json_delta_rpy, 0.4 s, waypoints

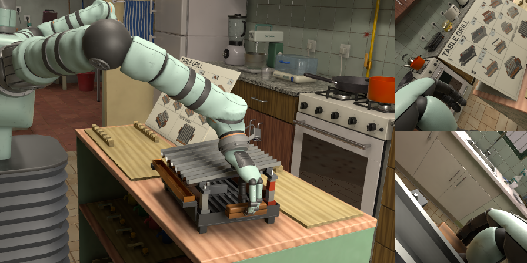R 426 -623 943, -1 0 -100, -7 -100 0, 14, tips 12 26 104, 17 53 105, 4 53 105. L 508 371 1117, 0 -1 -100, -90 44 0, 40, tips 13 -13 104, 18 -65 105, 3 -66 105. Base. Camera -73 -1350 1340, 44 86 -27, 89 -45 4

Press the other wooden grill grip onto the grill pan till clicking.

{"right": {"position": {"x": 0.0, "y": 0.7, "z": -15.2}, "rotation": {"roll": 0.2, "pitch": 0.2, "yaw": 0.0}, "grip": 0.00, "thumb": {"thumb_x": 3.8, "thumb_y": 27.1, "thumb_z": -12.0}, "index": {"index_x": -0.2, "index_y": -17.6, "index_z": -6.9}, "middle": {"middle_x": 0.1, "middle_y": -10.8, "middle_z": -4.0}}, "left": {"position": {"x": 0.9, "y": -0.8, "z": -0.1}, "rotation": {"roll": 0.0, "pitch": 0.1, "yaw": 0.0}, "thumb": {"thumb_x": 0.1, "thumb_y": 0.2, "thumb_z": 0.0}, "index": {"index_x": 0.0, "index_y": -0.1, "index_z": 0.0}, "middle": {"middle_x": 0.0, "middle_y": -0.1, "middle_z": 0.0}}}
